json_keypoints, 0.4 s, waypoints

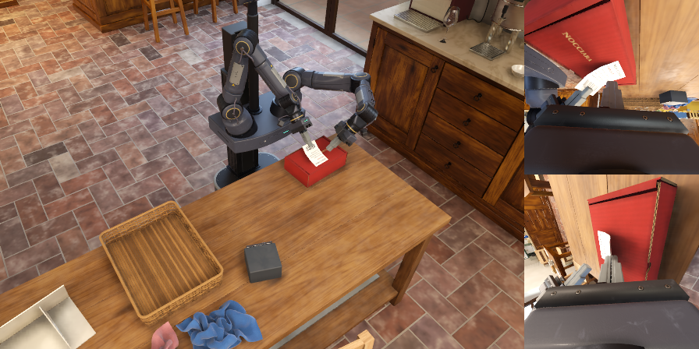R 439 -15 875, 71 3 -70, -70 -4 -71, 0. L 523 30 889, -24 -62 -74, 93 -36 0, 0. Base. Camera 1478 -1025 2112, -58 41 -71, 58 81 0
{"right": {"points": [354.1, -19.6, 959.2, 446.3, -15.0, 882.0, 432.0, -15.8, 867.6]}, "left": {"points": [552.4, 105.1, 978.3, 532.3, 26.6, 889.2, 513.7, 33.9, 889.2]}, "base": [0.0, 0.0, 0.000]}

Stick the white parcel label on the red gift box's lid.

{"right": {"points": [347.6, -19.7, 932.1, 439.6, -15.3, 854.6, 425.5, -16.0, 840.4]}, "left": {"points": [542.9, 73.7, 940.5, 523.2, -5.0, 851.5, 504.5, 2.2, 851.5]}, "base": [0.0, -0.1, 0.000]}
